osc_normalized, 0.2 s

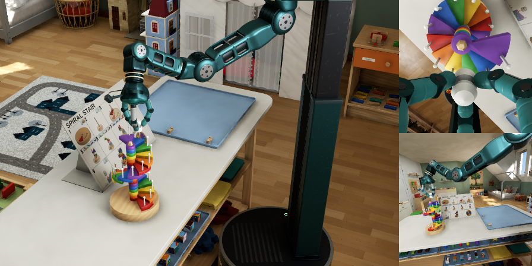R 585 314 344, -2 -1 -100, -10 -100 1, 24, tips 0 -21 152, 17 10 152, -17 10 152. Base. Camera 441 1986 1327, -3 -85 -52, -100 4 1

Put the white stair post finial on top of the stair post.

[0.005, 0.094, -0.079, 0.017, -0.018, -0.045, 0.88, 0.000, 0.000, 0.000, 0.000, 0.000, 0.000, 0.000, 0.000, 0.000, 0.000, 0.000, 0.000]
